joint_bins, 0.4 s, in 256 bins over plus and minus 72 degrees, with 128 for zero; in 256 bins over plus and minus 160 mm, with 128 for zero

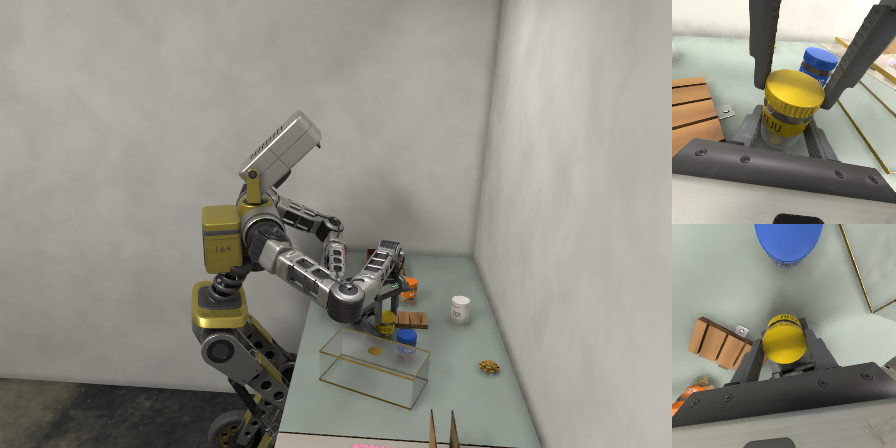R joints 67 59 -68 115 80 -97 116, 395 -249 82, 0 0 -100, -89 -46 0, 56. L joints 67 -4 -111 90 -14 -44 -84, 393 -245 29, 53 -77 -34, -82 -57 1, 55. Torso joints 318. Base. Camera -121 -1676 938, 23 91 -35, 97 -23 2

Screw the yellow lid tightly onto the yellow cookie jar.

128 128 128 128 128 128 128 105 128 128 128 128 128 128 128 194 128 128 128 128
